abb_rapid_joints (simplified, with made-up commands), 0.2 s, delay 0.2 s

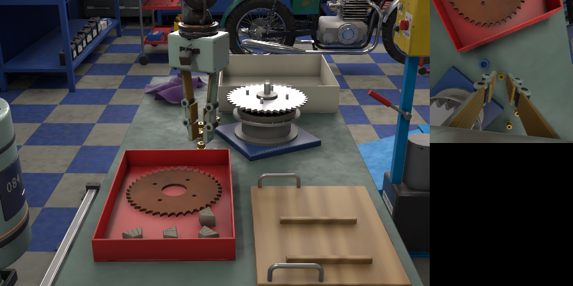R joints -16 34 134 0 12 -47, 550 154 47, 0 0 -100, -89 45 0, 28. Torso joints 158. Camera 635 -1069 561, -4 91 -41, 100 4 -1
MoveAbsJ [-16.4,34.4,134.0,0.5,11.6,-47.1], v10, fine, tool0;
g_MoveTo 28.0;
Set_torso [157.8];

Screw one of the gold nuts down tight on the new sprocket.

MoveAbsJ [-16.5,35.9,134.3,0.5,9.7,-46.3], v30, fine, tool0;
